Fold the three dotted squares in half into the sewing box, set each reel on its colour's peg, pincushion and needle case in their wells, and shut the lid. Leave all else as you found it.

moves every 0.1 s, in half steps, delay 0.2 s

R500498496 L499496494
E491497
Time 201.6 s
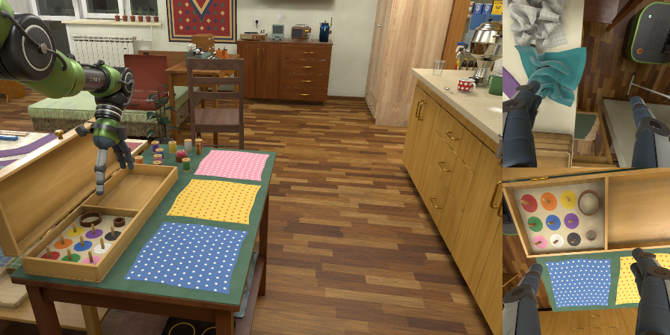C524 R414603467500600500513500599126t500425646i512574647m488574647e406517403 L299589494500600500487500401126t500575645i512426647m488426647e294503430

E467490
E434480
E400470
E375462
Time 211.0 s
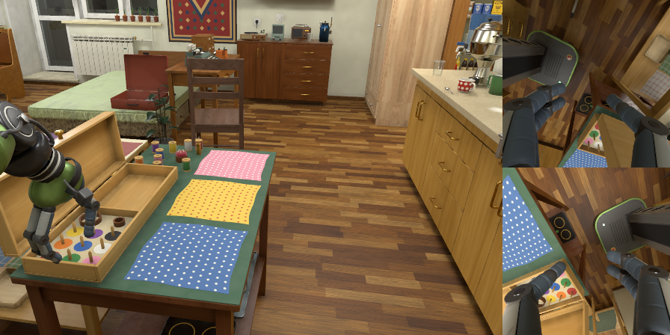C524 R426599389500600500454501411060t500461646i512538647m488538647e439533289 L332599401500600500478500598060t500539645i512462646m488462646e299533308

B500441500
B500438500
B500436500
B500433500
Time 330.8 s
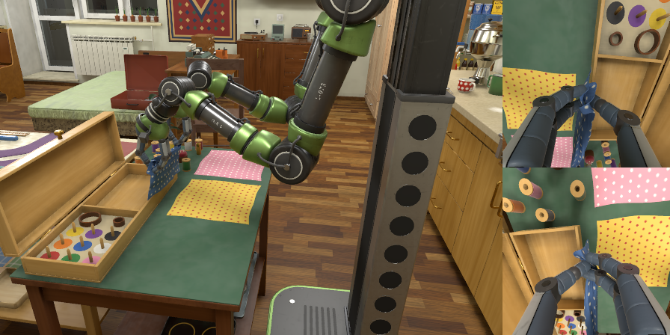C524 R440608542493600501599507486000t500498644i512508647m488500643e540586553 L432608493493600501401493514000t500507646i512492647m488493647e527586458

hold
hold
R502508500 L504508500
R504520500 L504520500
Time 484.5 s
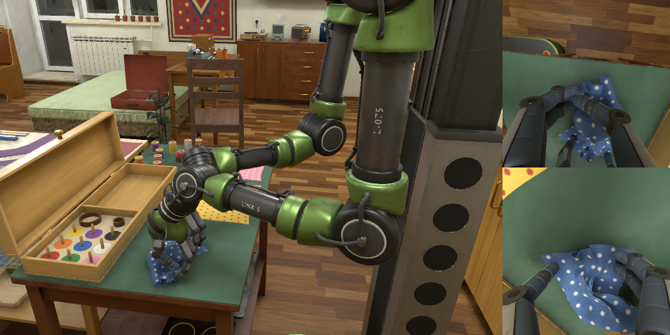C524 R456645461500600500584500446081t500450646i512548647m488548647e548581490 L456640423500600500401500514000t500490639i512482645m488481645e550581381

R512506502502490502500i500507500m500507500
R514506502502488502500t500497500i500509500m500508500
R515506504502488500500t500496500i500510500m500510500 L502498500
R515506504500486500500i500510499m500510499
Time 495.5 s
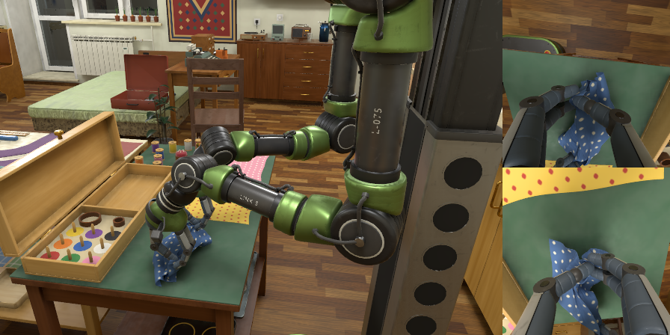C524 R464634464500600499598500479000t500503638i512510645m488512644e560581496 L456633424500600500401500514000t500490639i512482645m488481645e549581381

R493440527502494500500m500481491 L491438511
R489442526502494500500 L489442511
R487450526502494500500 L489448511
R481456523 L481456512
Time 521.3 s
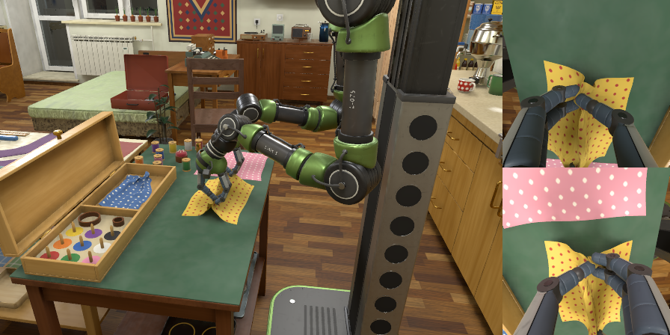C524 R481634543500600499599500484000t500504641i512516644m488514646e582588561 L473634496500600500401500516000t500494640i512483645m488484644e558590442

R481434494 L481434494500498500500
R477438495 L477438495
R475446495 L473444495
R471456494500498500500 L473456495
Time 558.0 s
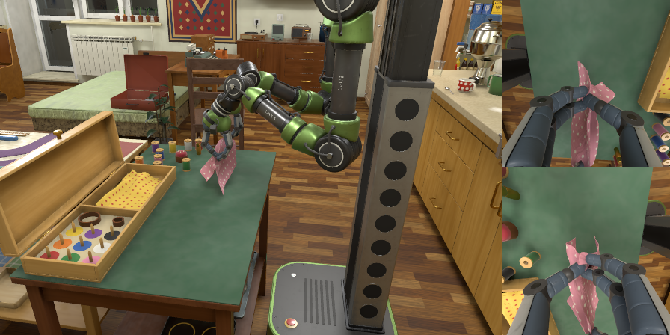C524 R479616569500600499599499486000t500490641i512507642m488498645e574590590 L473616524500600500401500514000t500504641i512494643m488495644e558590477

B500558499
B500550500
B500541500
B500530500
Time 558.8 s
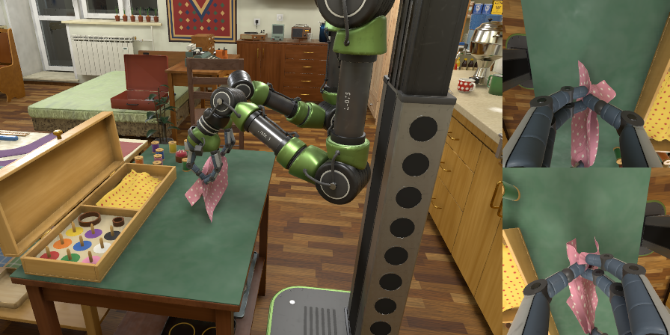C524 R475616535501600500599499486000t500490641i512507642m488498645e570590557 L469616490500600500401500514000t500504641i512494643m488495644e553590444

hold
hold
hold
hold
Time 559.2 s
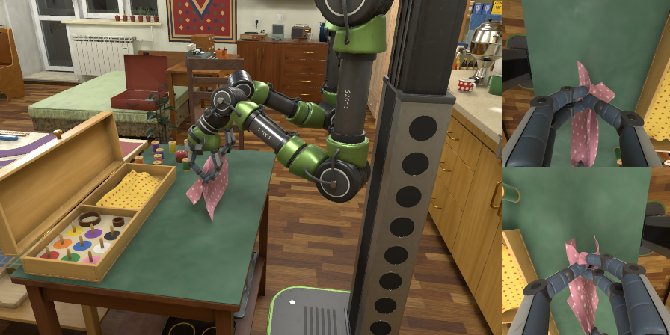C524 R475616536500600499599499486000t500490641i512507642m488498645e570590557 L469616492500600500401500514000t500504641i512494643m488495644e554590444

hold
hold
hold
R486500502 L486500502
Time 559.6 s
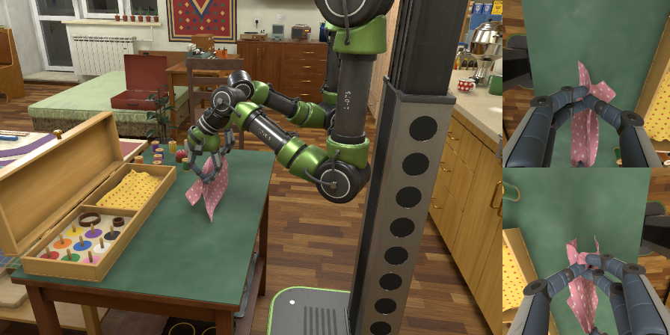C524 R475616536500600499599499486000t500490641i512507642m488498645e570590557 L469616491500600500401500514000t500504641i512494643m488495644e554590444

R468500504 L468500502
R448502507 L448502505
R435504509 L436502506
R427504510 L426504508
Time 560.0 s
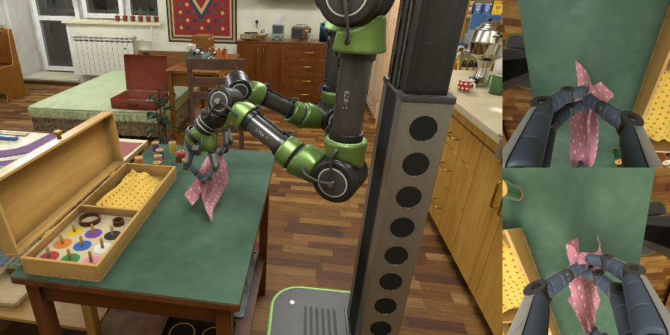C524 R472616536501600499599499486000t500490641i512507642m488498645e568590557 L466616492500600500401500514000t500504641i512494643m488495644e552590445

R418504509 L420504508
R413504511 L414504509
R409504512 L410504510
R409504512 L409504510
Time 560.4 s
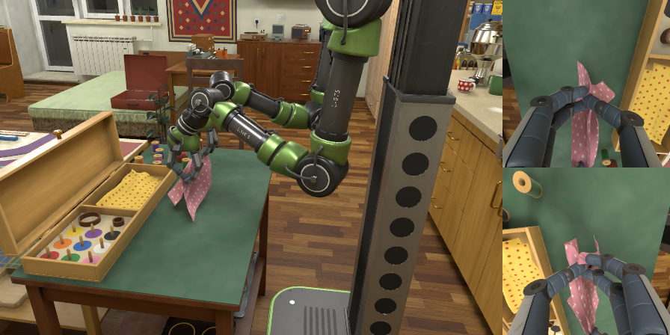C524 R457617538501600499599499486000t500490641i512507642m488498645e554590553 L451617493500600500401500514000t500504641i512494643m488495644e540590452

R409504512 L409504510
R413506511 L412506509
R417506511 L416506509
R423508510 L422508508
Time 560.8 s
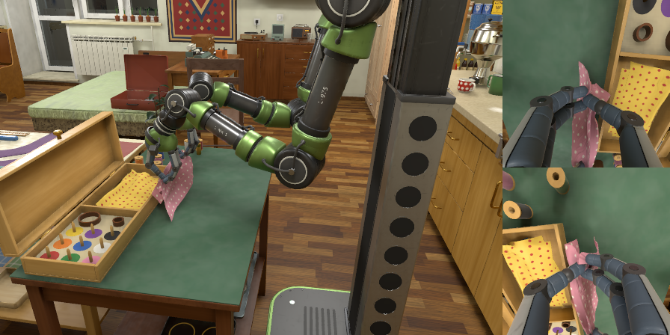C524 R443618540501600499599499486000t500490641i512507642m488498645e543588552 L437618495501600500401501514000t500504641i512494643m488495644e530588456

R427510510 L427508510
R431512509 L431512509
R431514509 L433514509
R435516509 L435518509
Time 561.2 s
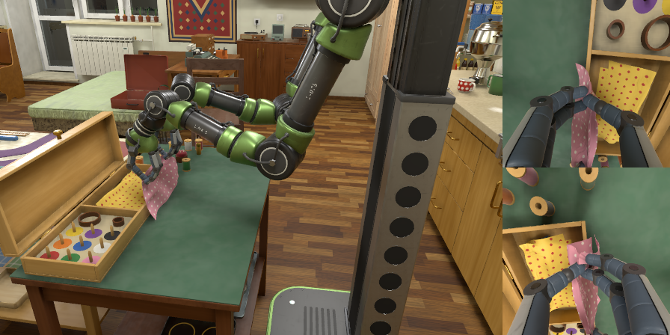C524 R428620542501600499599499486000t500490641i512507642m488498645e529583551 L422620497501600500401501514000t500504641i512494643m488495644e517583461

R439518508 L439518508
R444520507 L442520508
R448520507 L448520507
R452522506 L452522506
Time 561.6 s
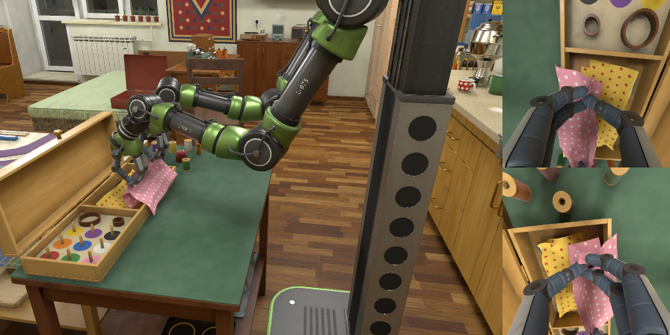C524 R417624543501600499599499486000t500490641i512507642m488498645e519579551 L411624498501600500401501514000t500504641i512494643m488495644e508579463

R456524506 L456524506
R460524505 L460524505
R465524507 L464524505
R469526506 L468526504
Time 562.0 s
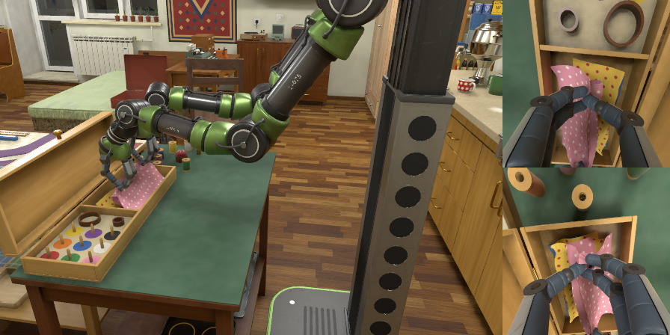C524 R410627544501600499599499486000t500490641i512507642m488498645e514575551 L404627499500600500401500514000t500504641i512494643m488495644e503575465

R472528506 L472526504
R474526503 L474526503
R476526503 L478526503
R480522503 L480524503
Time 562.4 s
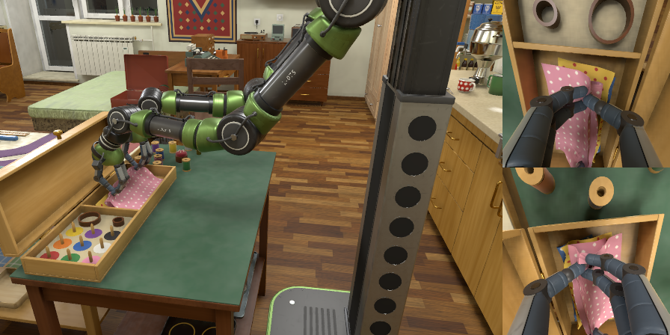C524 R404632545501600499599499486000t500490641i512507642m488498645e508571551 L398632500500600500401500514000t500504641i512494643m488495644e497571467

R486518502 L486518500
R492510501 L492510499
hold
hold
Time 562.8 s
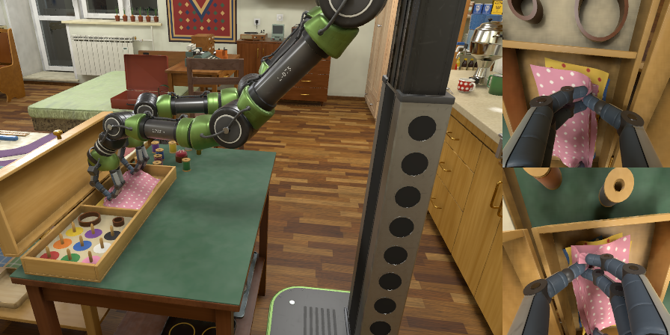C524 R400637545501600499599499486000t500490641i512507642m488498645e503567551 L394637500500600500401500514000t500504641i512494643m488495644e492567468

hold
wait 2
R500498500 L498498500500500502500
R498498500500500502500 L494498501501500504500
R496496501501500504500 L488496502501500506500
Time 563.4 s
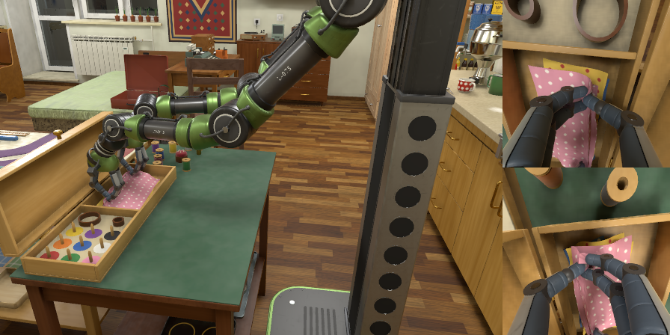C524 R400637545501600499599499486000t500490641i512507642m488498645e503567551 L394637500500600500401500514000t500504641i512494643m488495644e492567468

R494498501501500504500 L484496502501500506500
R494498501501500504500 L482496500501500508500
R492498501501500504500 L482496500501500508500
R494498501501500504500 L486498500501500508500
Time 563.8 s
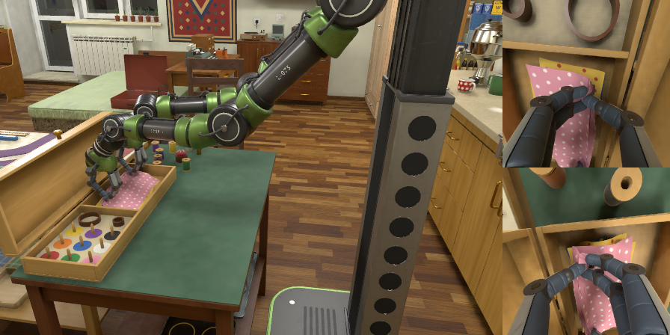C524 R399637546499600499599501486000t500490641i512507642m488498645e503567551 L391637501497600500401497514000t500504641i512494643m488495644e491566468

R496496501501500504500 L488496502501500506500
hold
L498496500
hold
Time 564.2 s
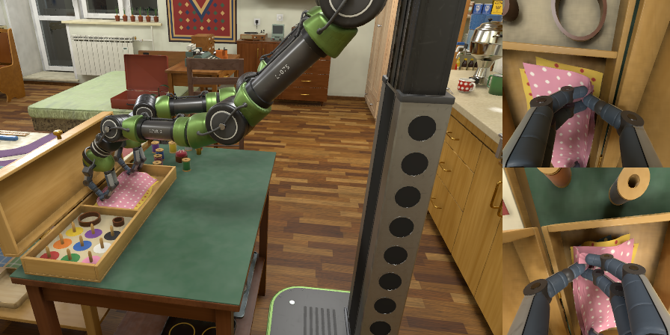C524 R397637546497600500599503486000t500490641i512507642m488498645e502567550 L388636501493600501401493514000t500504641i512494643m488495644e490565468

hold
hold
hold
L504496499
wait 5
L504498497t500481489i500515493m500517491
R504500499t500520490i500495498m500481489 Lt500483490i500514493m500516492
Rt500514494i500499500m500485492 L506500497500500498500t500488494i500510496m500511495
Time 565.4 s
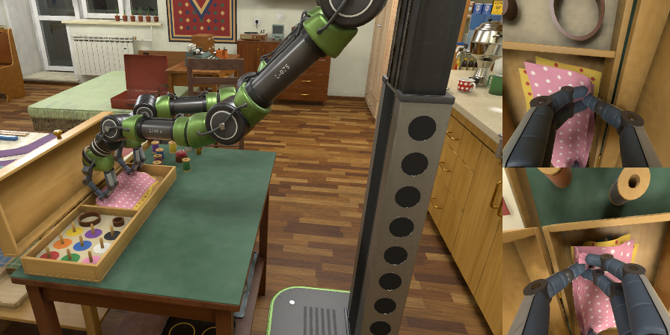C524 R397637546496600500599504486000t500490641i512507642m488498645e502567550 L388636501493600501401493514000t500504641i512494643m488495644e490565468

R506500499500500498500t500511495i500501500m500487493 L508500499t500502501i500499500m500498500
Rt500507498i500502501m500494496 L508500499499500496500t500512505i500491503m500490503
R506500499t500499502i500505503m500508500 L508500499t500513505i500490503m500488503
R506500499500500498500t500491504i500509504m500517501 L508500499499500496500t500515504i500488503m500487502
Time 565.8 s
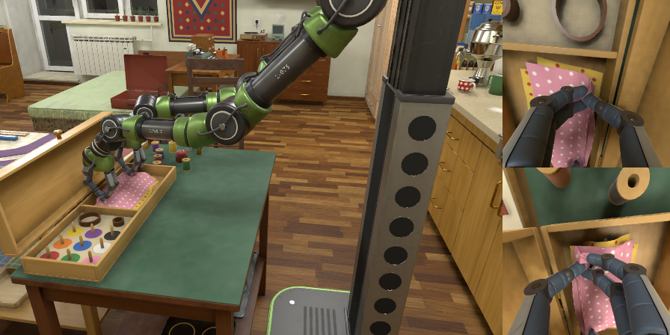C524 R398637546497600500599503486000t500490642i512510643m488498645e502567550 L389636501494600501401494514000t500505641i512493644m488494644e490565468

R506498499i500506503m500518501 L508498499t500507501i500494501m500494501
R504492499500500498500t500488502i500508501m500518501 L508492499499500496500t500506500i500494500m500494500
R504486499500500498500t500496501i500503501m500509501 L506484499499500496500i500497500m500497500
R504476499t500495500i500505500m500507500 L506476499499500496500t500504500i500496500m500496500
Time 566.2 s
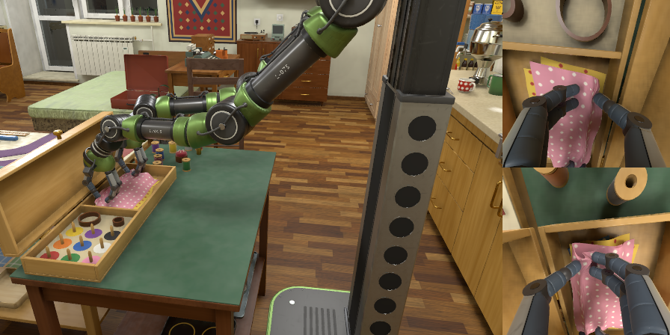C524 R398637546498600500599502486018t500481646i512518646m488516646e502567550 L390637501496600501401496514022t500520646i512481647m488481647e490565468

R504466499500500498500t500496500i500504500m500504500 L504466499499500496500t500503500i500496500m500496500
R504458499t500495500i500505500m500505500 L506462499499500496500t500504500i500496500m500496500
R506456499500500498500 L508456499i500497500
R514454500t500495500i500505500m500505500 L518456496500500498500t500505500i500495500m500495500
